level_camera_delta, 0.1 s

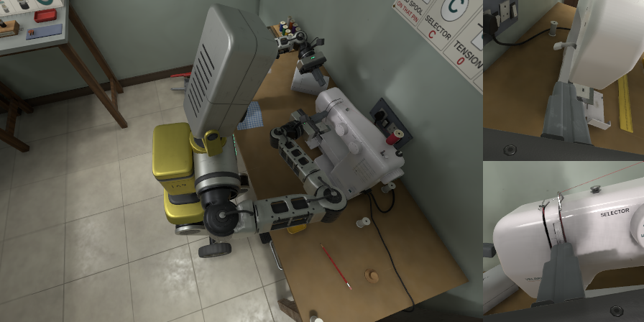R 318 696 551, 86 0 51, 51 0 -86, 0. L 347 719 738, 45 34 -83, -88 0 -48, 0. Base. Camera 923, 1 89 45, 100 -1 0

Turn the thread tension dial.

R505500503500500500500 L500500500 B500500500
